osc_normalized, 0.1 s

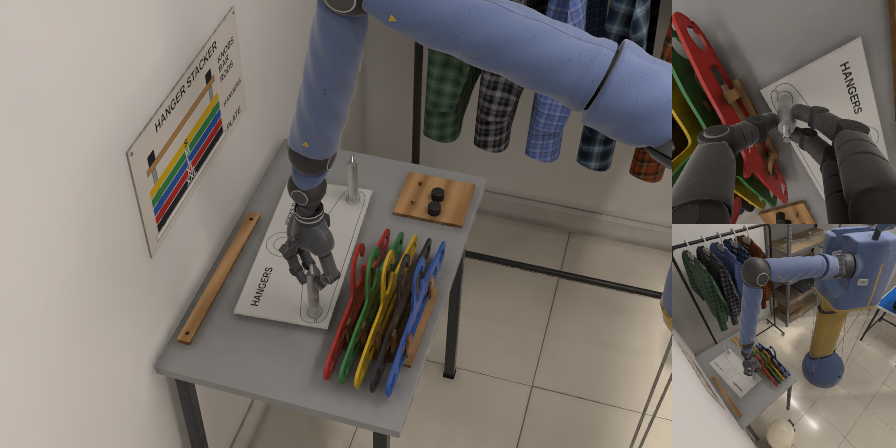R 334 -857 900, 0 0 -100, 7 -100 0, 10, tips 0 -18 175, 15 18 177, -15 10 176. Base. Camera 1211 303 2504, -45 -55 -71, -75 66 -3

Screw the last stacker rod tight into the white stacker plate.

[0.001, 0.002, 0.000, 0.002, 0.003, -0.303, 1.00, 0.000, -0.010, 0.007, 0.000, 0.009, 0.003, 0.000, 0.010, 0.004, 0.000, 0.000, 0.000]
